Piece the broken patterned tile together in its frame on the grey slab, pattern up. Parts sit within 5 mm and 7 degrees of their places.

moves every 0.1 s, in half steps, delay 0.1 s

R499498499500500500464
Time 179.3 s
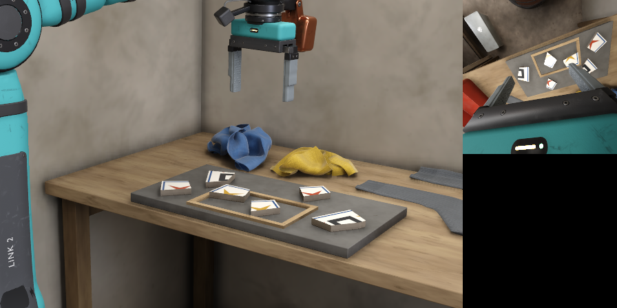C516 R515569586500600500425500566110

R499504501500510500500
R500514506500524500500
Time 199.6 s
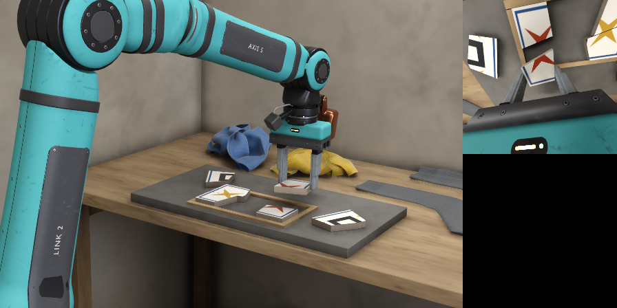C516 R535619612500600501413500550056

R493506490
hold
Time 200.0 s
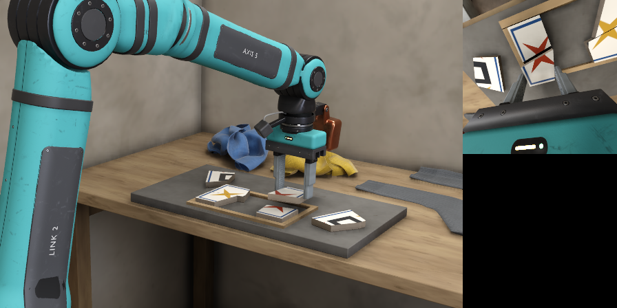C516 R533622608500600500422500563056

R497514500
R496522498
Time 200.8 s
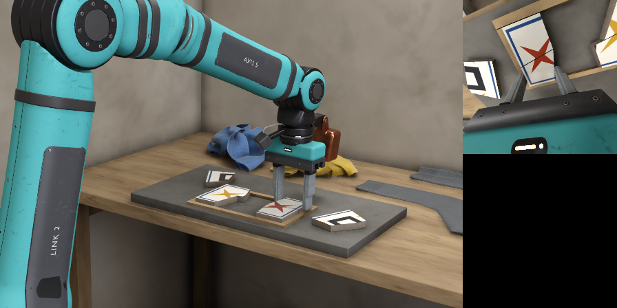C516 R533627608500600500422500563056

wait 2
R499498498500500500518
hold
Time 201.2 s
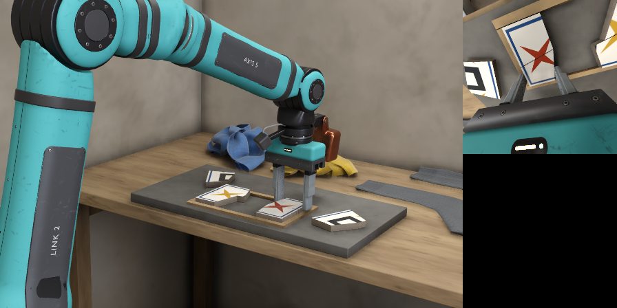C516 R533627608500600500422500563056

hold
hold
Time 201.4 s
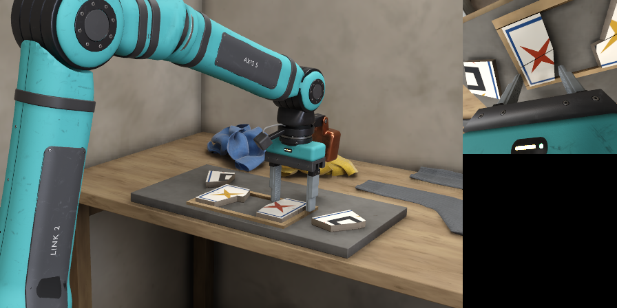C516 R533627608500600500422500563072

R499490498
R499478498
R505466493500506500500
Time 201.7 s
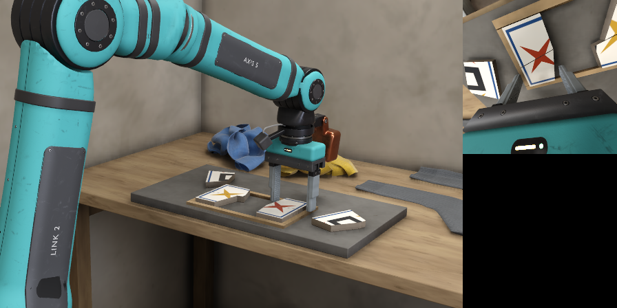C516 R533627608500600500422500563074

R515460480500512500500
R535462461500524500500
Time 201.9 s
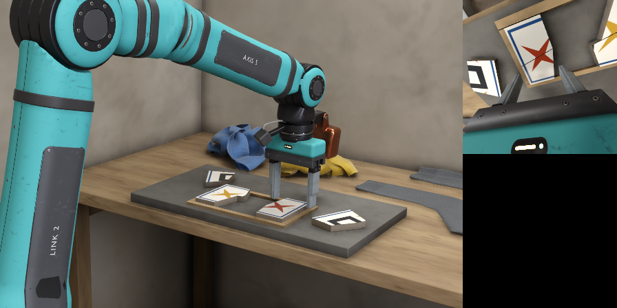C516 R533626608500600500422500563074

R555468438500536500500
R570480420500548500500
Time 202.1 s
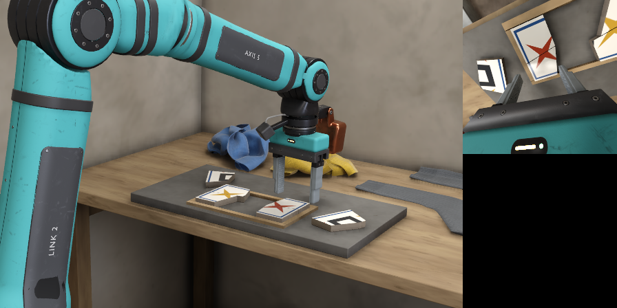C516 R535622606500600500426500567074

R576490412500552500500
R570500418498548499500
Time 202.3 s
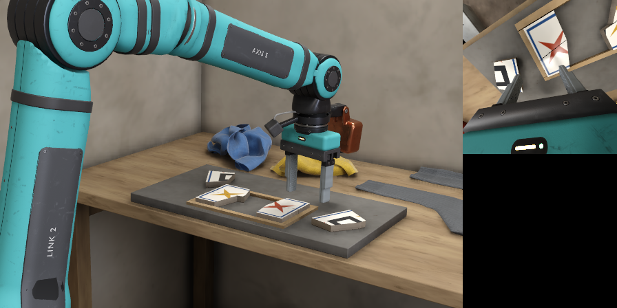C516 R541620599500600501435499576074

R556512432498538499500
R537516455498526499500
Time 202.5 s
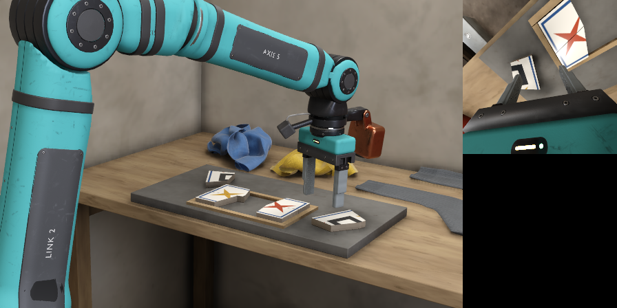C516 R547620592500600501448499585074

R520514476
hold
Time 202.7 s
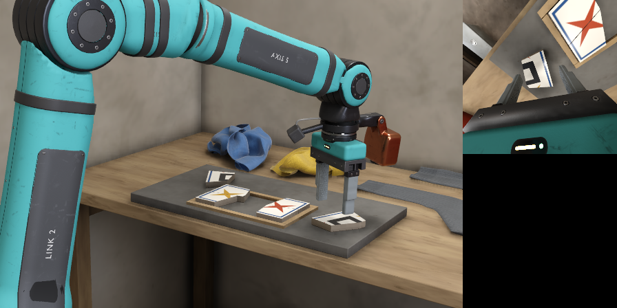C516 R551621588500600500456499590074

hold
hold
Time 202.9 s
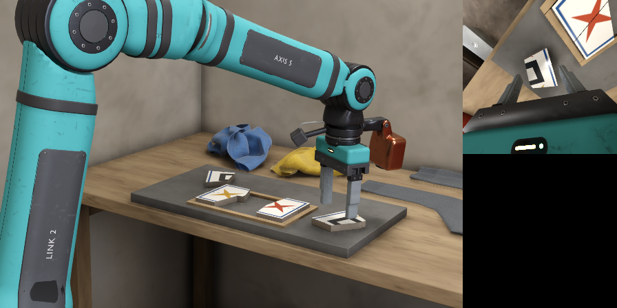C516 R552622587500600500458500591074

hold
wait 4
R498510499
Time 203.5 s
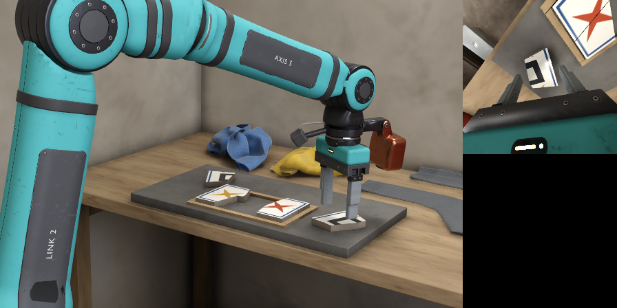C516 R552622587500600500458500591074

R498522499
R498528499
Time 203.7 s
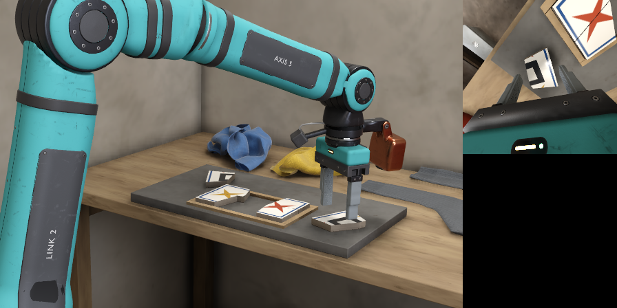C516 R552623587500600500458500591074

R498526499
hold
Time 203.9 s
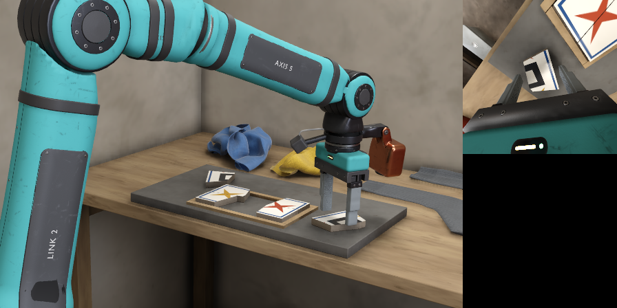C516 R552626587500600500458500591074

hold
R498500499
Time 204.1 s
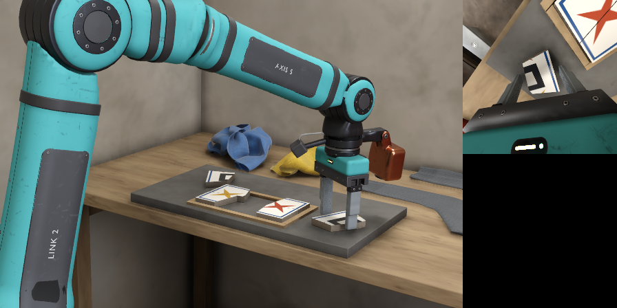C516 R552627587500600500458500591074

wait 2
R498498499500500500460
R498498499500500500460
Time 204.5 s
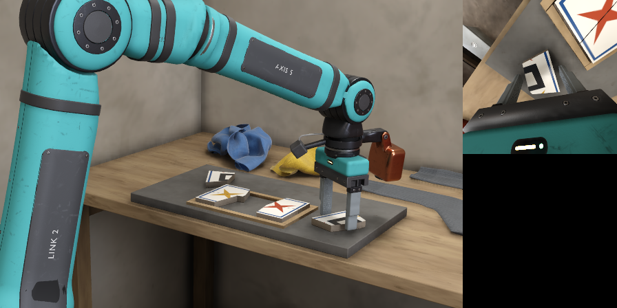C516 R552628587500600500458500591074

R498498499500500500460
R498498499500500500490
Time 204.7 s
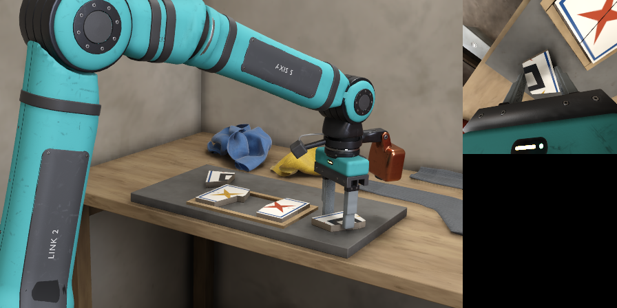C516 R552628587500600500458500591058

R498486499500500500490
R498468499500500500490
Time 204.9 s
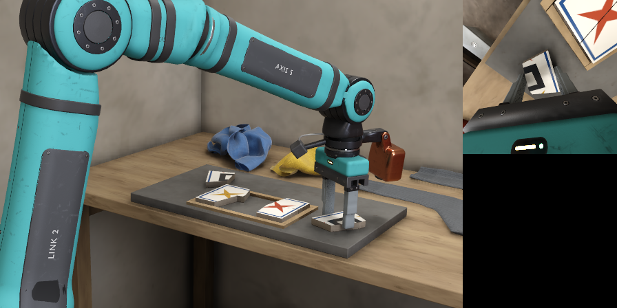C516 R552628587500600500458500591057

R492456503500494500500
R481454507501480498500
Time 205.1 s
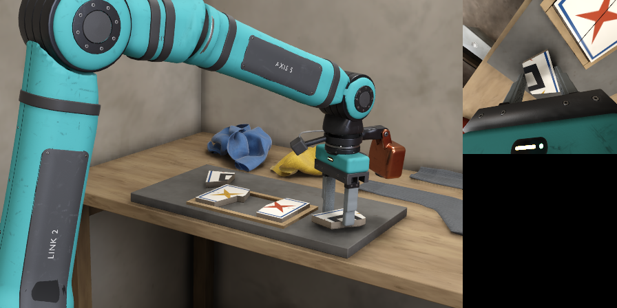C516 R552625587500600500457500590057

R464462514500456500500
R446470522500430500500
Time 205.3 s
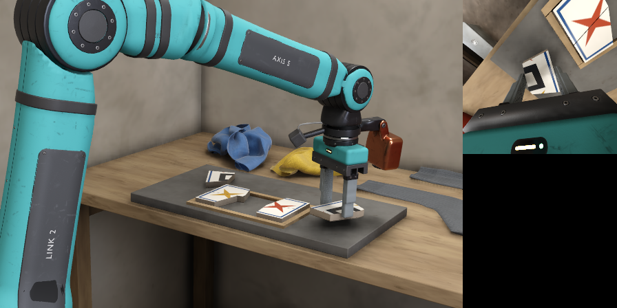C516 R551622587500600500452500588057

R428478531500406500500
R415484536500388500500
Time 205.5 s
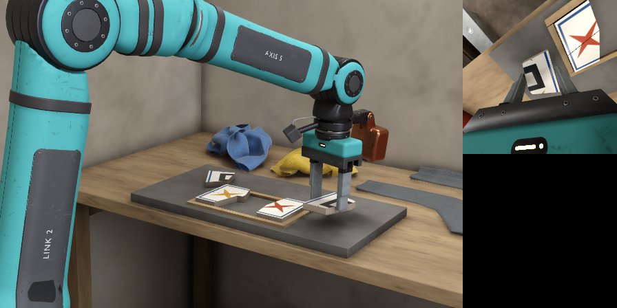C516 R548620589500600500440500580057

R406488539501378501500
R404492541501374502500
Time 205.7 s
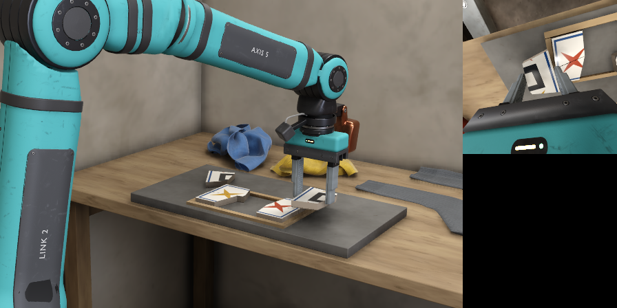C516 R539618593501600500413501550057

R402494541501372502500
R403498541500372502500
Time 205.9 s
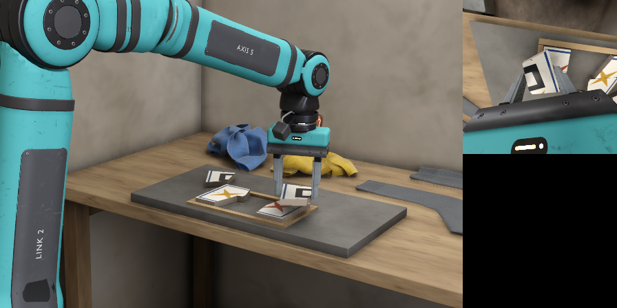C516 R531618596500600500401500515057

R406502540500376502500
R413506537500384500500
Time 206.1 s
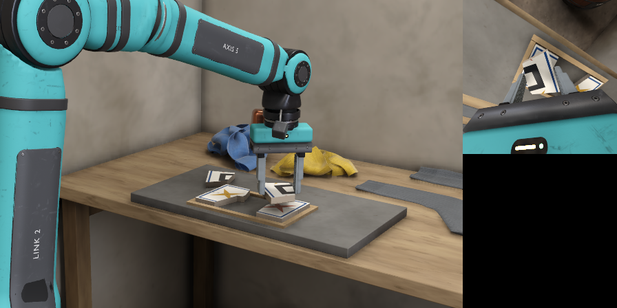C516 R523618599500600500402500478057

R425512531500402500500
R442518524502424501500
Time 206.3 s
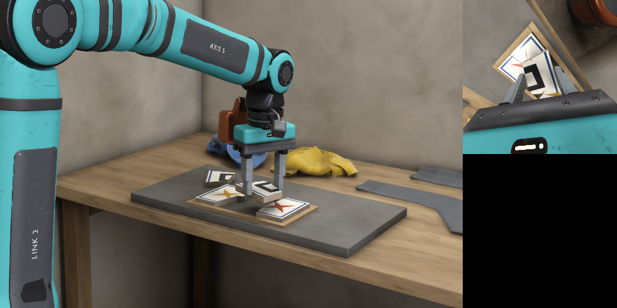C516 R516619603501600500415500447057

R462518515500450503500
R479510508501472501500
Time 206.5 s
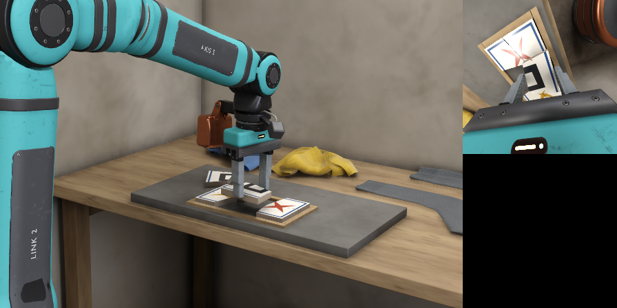C516 R511621605501600500428500430057

hold
hold
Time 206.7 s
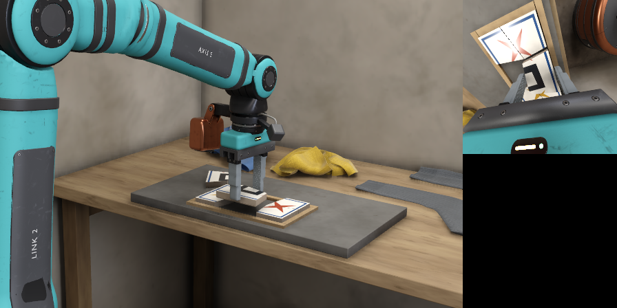C516 R510622605500600500433500426057

R499496498500500500500
hold
R500498497
R500506497
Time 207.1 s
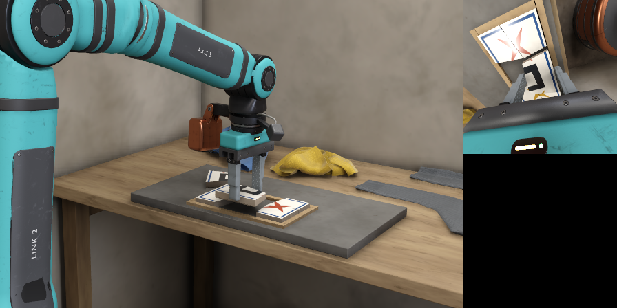C516 R510622606500600500434500425057

R500514497
R499522498
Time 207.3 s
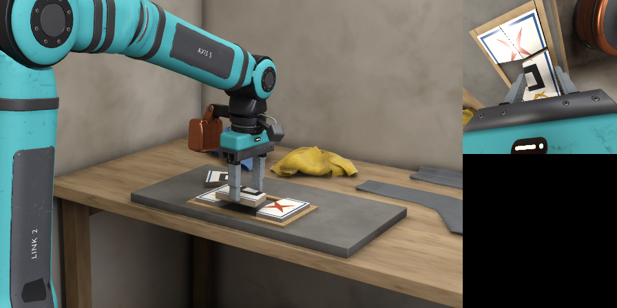C516 R510622605500600500434500425057

R499524498
R499520498
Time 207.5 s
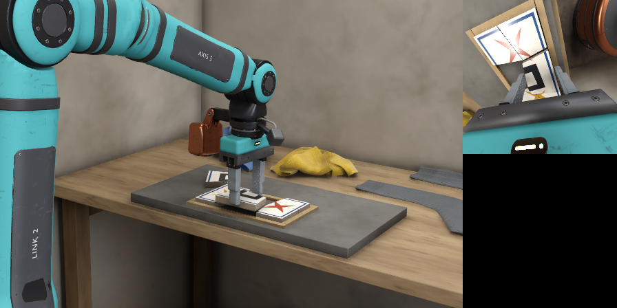C516 R510625605500600500434500425057

R499516498
hold
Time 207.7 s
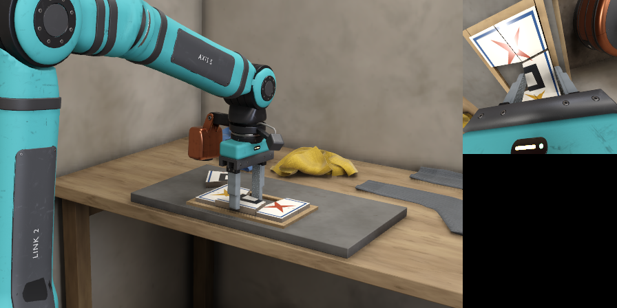C516 R510626605500600500434500425057

hold
hold
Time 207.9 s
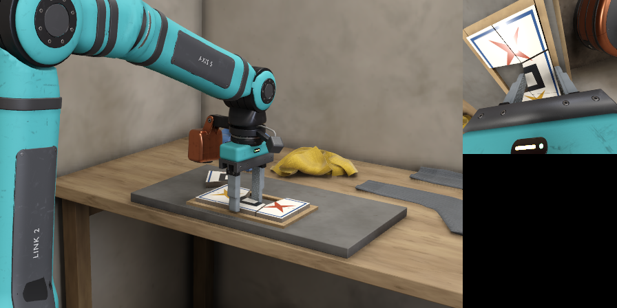C516 R510627605500600500434500425057

hold
R500498497500500500511
hold
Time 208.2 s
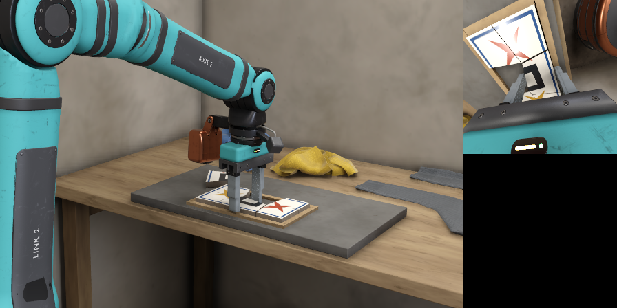C516 R510628605500600500434500425057

hold
hold
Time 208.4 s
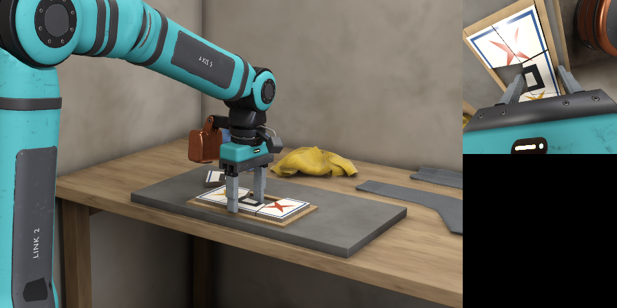C516 R510628605500600500434500425068

R499490498
R499478498
R495466510500506500500
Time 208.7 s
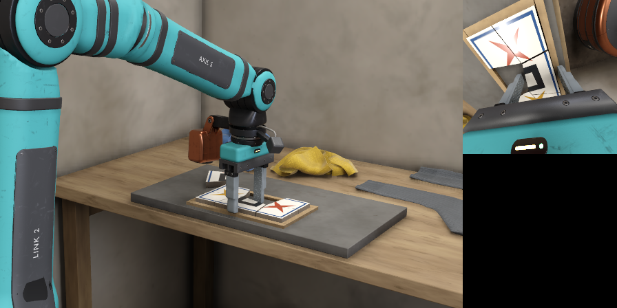C516 R510627605500600500434500425068

R491462526500518500500
R482466556500538500500
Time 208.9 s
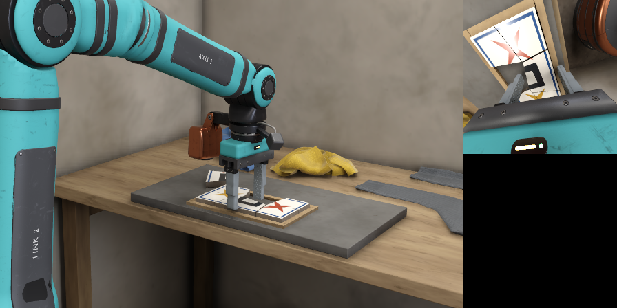C516 R510625605500600500434500425068

R473472585500558500500
R463480614500578500500
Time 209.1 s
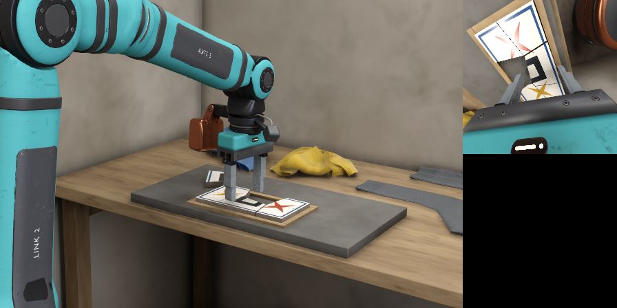C516 R509622609500600500428500431068

R455484636500594500500
R453492643500598500500
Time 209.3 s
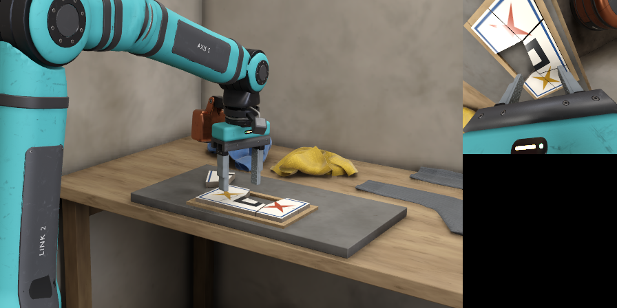C516 R506620618500600500415500447068

R454498639502596501500
R459506617502582501500
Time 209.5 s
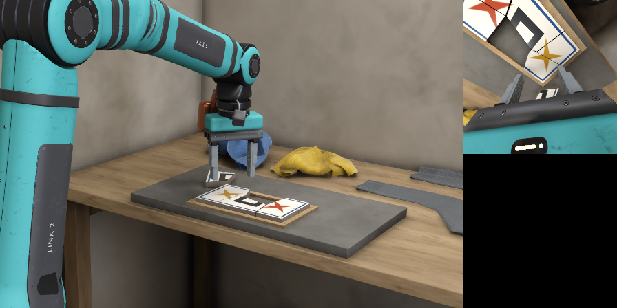C516 R502619630500600499404500473068

R468514591502564500500
R479516560502542500500
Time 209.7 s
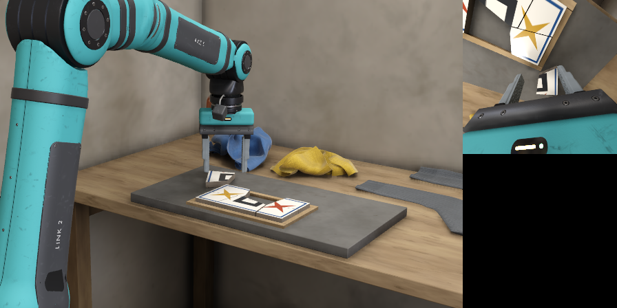C516 R499620641500600499400500499068

R491510531502522500500
R495502511
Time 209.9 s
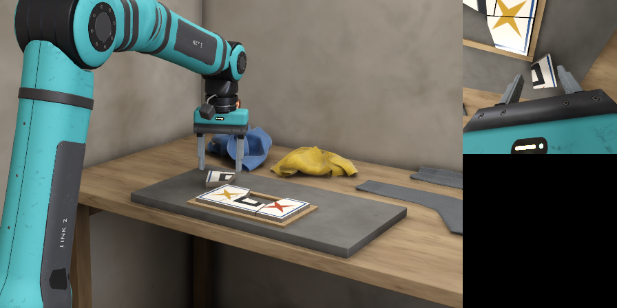C516 R496622647500600499401500514068

hold
hold
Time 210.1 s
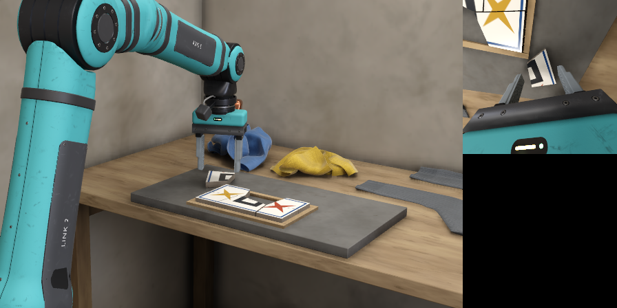C516 R496622649500600500402500518068

R500498498500500500500
hold
R502500498
R502510498
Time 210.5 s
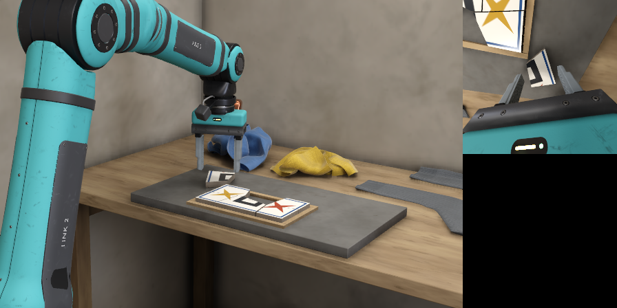C516 R496622649500600500402500518068

R501520496
R499524496
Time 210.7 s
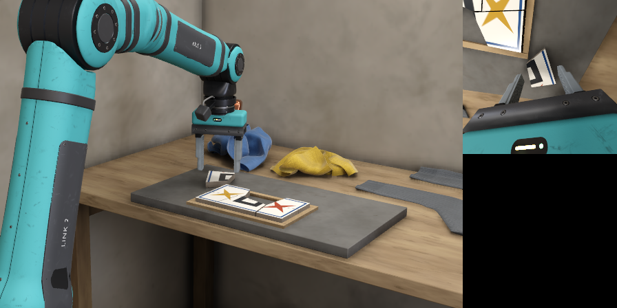C516 R496622649500600500402500518068

R500520498
R500512498
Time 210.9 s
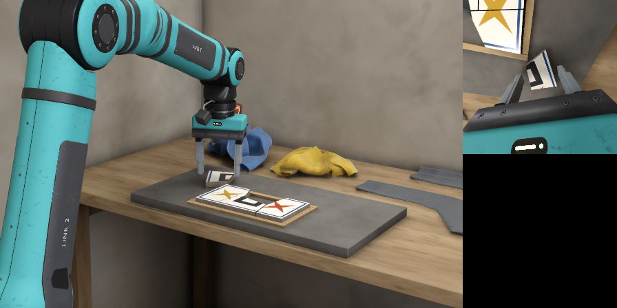C516 R496625649500600500402500518068

hold
hold
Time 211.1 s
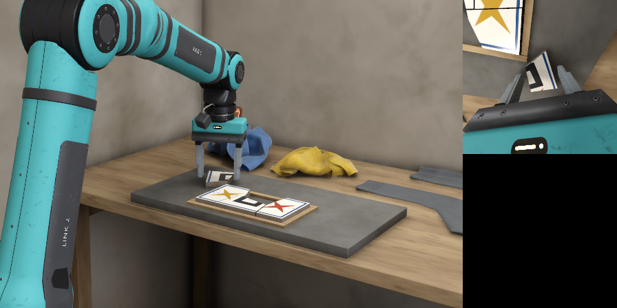C516 R496627649500600500402500518068

hold
hold
hold
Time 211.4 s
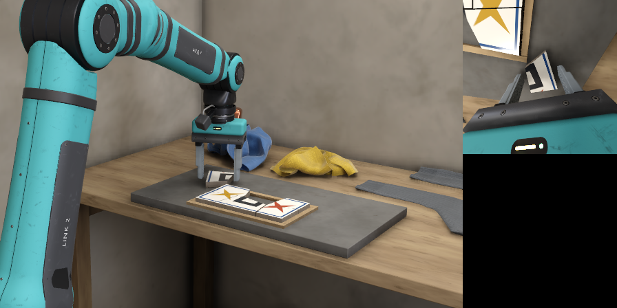C516 R496627649500600500402500518068

hold
R501496496
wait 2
R502498498
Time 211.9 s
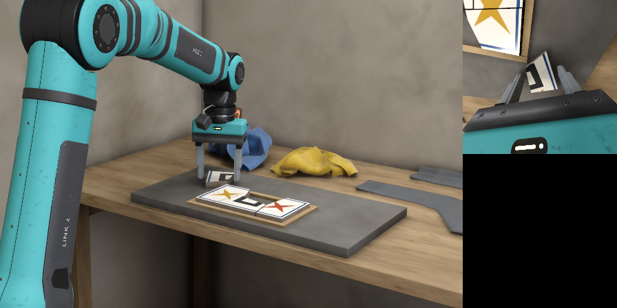C516 R496627649500600500402500518068

hold
hold
R500498498500500500460
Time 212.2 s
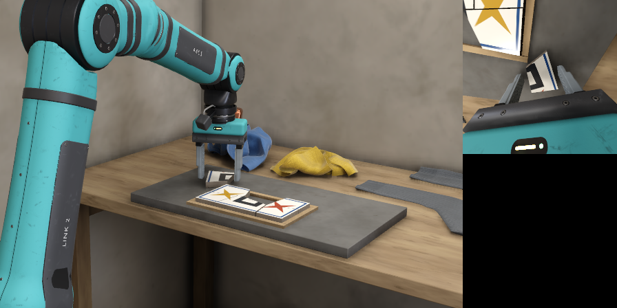C516 R496627649500600500402500518068

R500496498500500500460
R500496498500500500460
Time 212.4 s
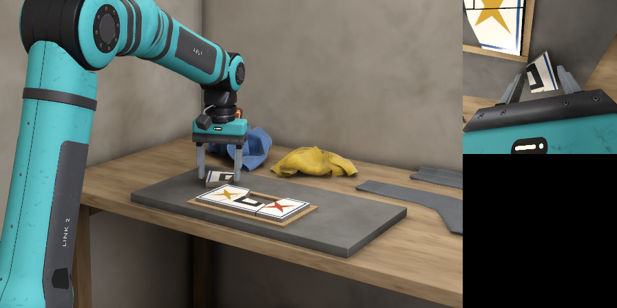C516 R496627649500600500402500518067

R500496498500500500460
R499496496500500500490
R499496496500500500490
R500486498502500500490
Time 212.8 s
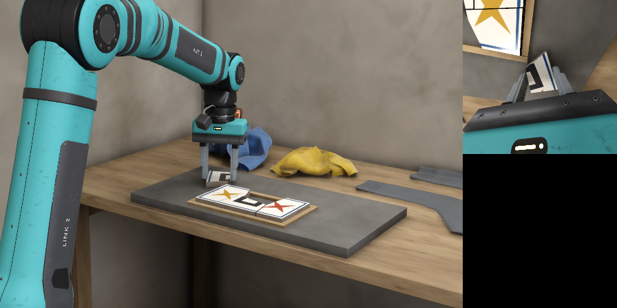C516 R496627649500600499402500518051

R500468498
R503456493502508500500
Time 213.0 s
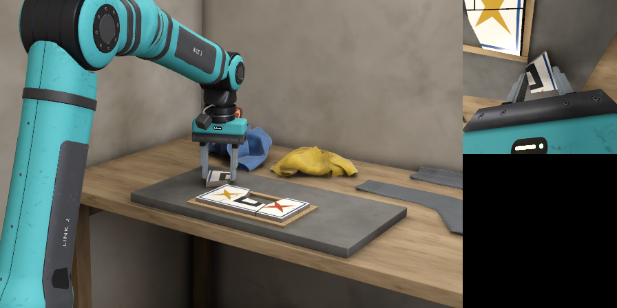C516 R496626649500600500402500518051

R508456486500520500500
R516464477500540500500
